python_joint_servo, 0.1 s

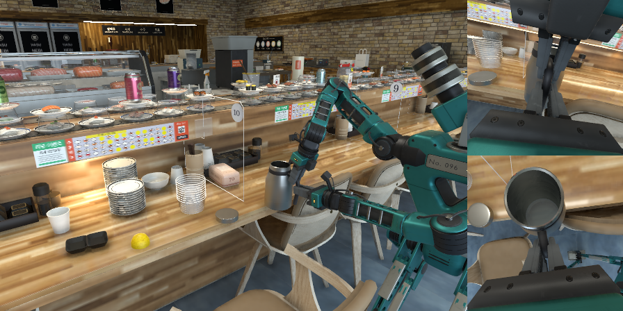R joints 4 125 -8 130 97 -78 -57, 306 -432 855, 2 -37 -93, -100 -6 0, 16. L joints 69 -23 -99 69 -32 -8 -76, 304 -410 821, 5 -99 -9, -100 -5 0, 16. Torso joints 16. Camera 1142 335 1325, -56 -77 -32, -81 59 -1
right.servo_j([0.078, 2.184, -0.148, 2.264, 1.692, -1.354, -0.997])
right.gripper.move(0.016)
left.servo_j([1.198, -0.403, -1.728, 1.212, -0.556, -0.143, -1.321])
left.gripper.move(0.016)
torso.move(0.016)

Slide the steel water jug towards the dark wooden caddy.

right.servo_j([0.081, 2.184, -0.149, 2.265, 1.692, -1.353, -0.991])
right.gripper.move(0.000)
left.servo_j([1.200, -0.404, -1.731, 1.214, -0.553, -0.149, -1.320])
left.gripper.move(0.000)
